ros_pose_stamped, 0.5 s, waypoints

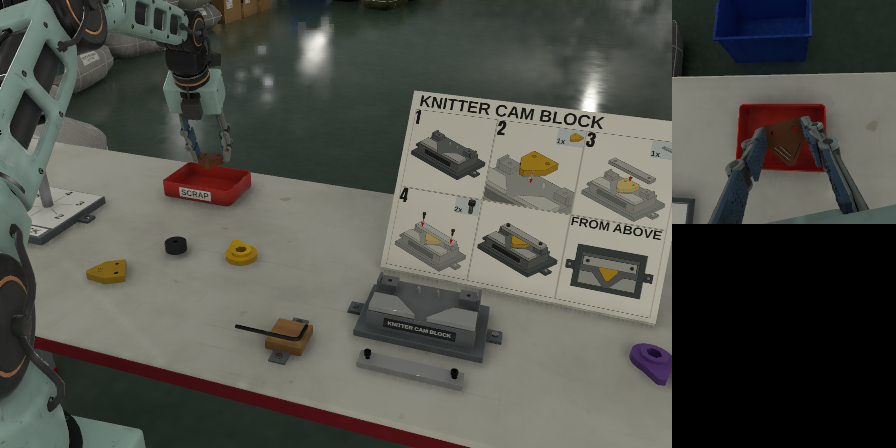R 799 128 93, 41 5 -91, 17 -99 2, 49. Base. Camera -229 -340 530, 86 17 -48, 21 -98 3
pose: {position: {x: 0.7993, y: 0.1283, z: 0.0928}, orientation: {x: -0.974, y: -0.086, z: -0.210, w: 0.009}}
gripper: {position: 0.0491}
base: {forward: 0.0000, left: 0.0000, turn_left: 0.000}

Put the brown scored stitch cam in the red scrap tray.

pose: {position: {x: 0.8070, y: 0.1402, z: 0.0728}, orientation: {x: -0.973, y: -0.085, z: -0.216, w: 0.011}}
gripper: {position: 0.0397}
